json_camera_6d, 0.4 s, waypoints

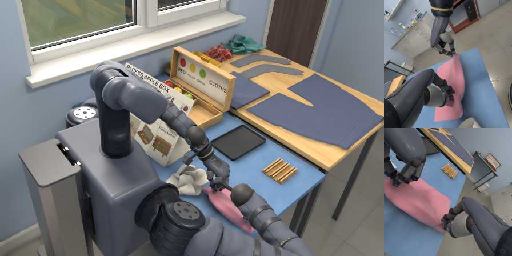R 194 307 1284, -7 80 59, 67 -40 62, 0, tips 13 37 124, 24 48 125, 6 50 125, -10 43 56, -22 42 51. L 86 223 1374, -7 80 60, -91 -30 30, 0, tips 13 -40 125, 23 -48 125, 6 -51 125, -10 -43 56, -22 -42 51. Base. Camera 1061, 7 -80 -60
{"right": {"position": [0.194, 0.307, 1.284], "rotation": [-0.738, -0.445, 0.508, 0.671, -0.400, 0.624], "gripper": 0.000, "thumb": [0.013, 0.037, 0.124], "index": [0.024, 0.048, 0.125], "middle": [0.006, 0.050, 0.125], "ring": [-0.010, 0.043, 0.056], "little": [-0.022, 0.042, 0.051]}, "left": {"position": [0.086, 0.223, 1.374], "rotation": [-0.418, 0.525, -0.742, -0.906, -0.302, 0.297], "gripper": 0.000, "thumb": [0.013, -0.040, 0.125], "index": [0.023, -0.048, 0.125], "middle": [0.006, -0.051, 0.125], "ring": [-0.010, -0.043, 0.056], "little": [-0.022, -0.042, 0.051]}, "base": [0.000, 0.000, 0.000]}

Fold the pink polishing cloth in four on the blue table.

{"right": {"position": [0.212, 0.297, 1.306], "rotation": [-0.755, -0.433, 0.493, 0.652, -0.416, 0.634], "gripper": 0.000, "thumb": [0.019, 0.073, 0.106], "index": [0.019, 0.031, 0.117], "middle": [0.004, 0.033, 0.115], "ring": [-0.010, 0.042, 0.056], "little": [-0.021, 0.041, 0.051]}, "left": {"position": [0.109, 0.213, 1.398], "rotation": [-0.497, 0.494, -0.713, -0.865, -0.348, 0.362], "gripper": 0.000, "thumb": [0.020, -0.078, 0.105], "index": [0.018, -0.032, 0.116], "middle": [0.004, -0.033, 0.115], "ring": [-0.010, -0.043, 0.056], "little": [-0.021, -0.042, 0.051]}, "base": [0.000, 0.000, 0.000]}
